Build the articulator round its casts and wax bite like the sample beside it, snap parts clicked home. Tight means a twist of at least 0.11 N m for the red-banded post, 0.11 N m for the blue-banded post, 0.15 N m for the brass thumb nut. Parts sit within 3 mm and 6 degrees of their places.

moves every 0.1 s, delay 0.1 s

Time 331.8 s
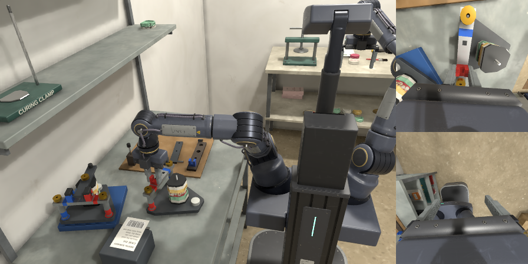C533 R658631559500600500597500474110e669605489 L450680448499600500592501461027e527625439

hold
L500510500
L500507500
L500503500
L500499500
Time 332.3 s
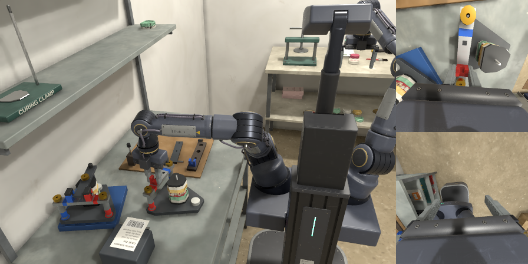C533 R658631559500600500597500474110e669605489 L450680448499600500592501461027e528625439

hold
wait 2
L500499500500500500510
L500499500501500500509
hold
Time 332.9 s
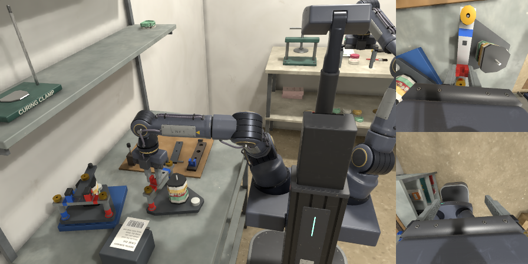C533 R658630559500600500597500474110e669605489 L450680448500600500592500461027e528625439

hold
hold
L501499500
L501498500
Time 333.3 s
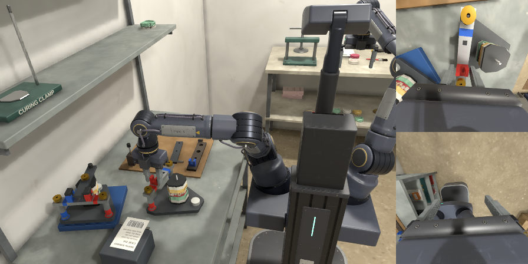C533 R658630559500600500597500474110e669605489 L450680448500600500592501461037e528625439

L503489502
L505479507
L513479518500499500500
L521484530499497500514
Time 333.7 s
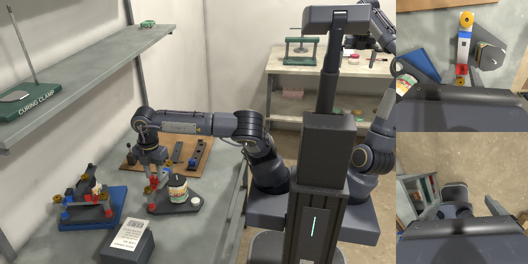C533 R658630559500600500597500474110e669605489 L451675450499600501592501461036e528623440

L527490539500496499500
L530495544500496499500
L531500544500495500500e520490508
L532504546501495500500
